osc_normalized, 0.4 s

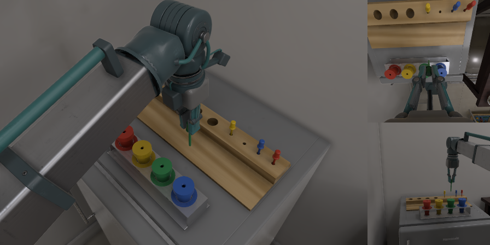R 804 108 209, 9 0 -100, 0 -100 0, 12. Camera 515 -172 652, 47 49 -74, 71 -70 -1

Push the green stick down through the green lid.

[-0.277, 0.087, -0.127, -0.003, 0.015, -0.001, 0.83]
